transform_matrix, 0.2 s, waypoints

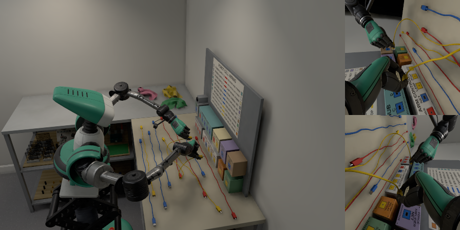R 619 -85 151, 71 4 -71, -5 100 1, 4, tips 16 32 125, 16 58 126, 6 45 64, -10 42 57, -22 42 52. L 610 104 150, 71 4 -70, -5 100 0, 4, tips 15 -33 124, 16 -59 126, 7 -45 64, -10 -43 57, -22 -41 51. Base. Camera 246 -1275 1091, 17 86 -48, 98 -20 -1
right matrix: -0.707 -0.050 0.706 0.619 -0.027 0.999 0.044 -0.085 -0.707 0.012 -0.707 0.151; gripper: 0.004; thumb: 0.016 0.032 0.125; index: 0.016 0.058 0.126; middle: 0.006 0.045 0.064; ring: -0.010 0.042 0.057; little: -0.022 0.042 0.052
left matrix: -0.700 -0.052 0.712 0.610 -0.035 0.999 0.039 0.104 -0.713 0.003 -0.701 0.150; gripper: 0.004; thumb: 0.015 -0.033 0.124; index: 0.016 -0.059 0.126; middle: 0.007 -0.045 0.064; ring: -0.010 -0.043 0.057; little: -0.022 -0.041 0.051
base: 0.000 0.000 0.000

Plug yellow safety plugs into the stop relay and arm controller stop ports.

right matrix: -0.707 -0.050 0.705 0.629 -0.027 0.999 0.044 -0.088 -0.706 0.012 -0.708 0.139; gripper: 0.000; thumb: 0.017 0.041 0.122; index: 0.017 0.049 0.124; little: -0.022 0.042 0.051
left matrix: -0.701 -0.052 0.711 0.621 -0.034 0.999 0.039 0.096 -0.713 0.003 -0.702 0.139; gripper: 0.000; thumb: 0.016 -0.041 0.122; index: 0.017 -0.050 0.123; middle: 0.007 -0.045 0.063; little: -0.021 -0.041 0.052
